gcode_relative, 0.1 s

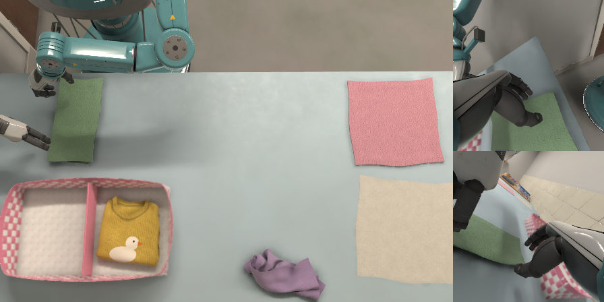R 536 -114 856, 8 30 -95, 40 87 31, 46, tips 15 16 124, 21 77 125, 4 77 125. L 381 -65 855, -11 22 -97, -30 92 24, 46, tips 15 -16 125, 21 -77 126, 4 -77 126. Base. Camera 859 390 2042, -23 0 -97, 1 100 0

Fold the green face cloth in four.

T1 G91 G1 X-4.9 Y-0.8 Z0.7 A-0.7 B1.4 C-3.2 S46.0
T2 G91 G1 X3.1 Y6.3 Z0.8 A-0.9 B0.2 C3.5 S46.1
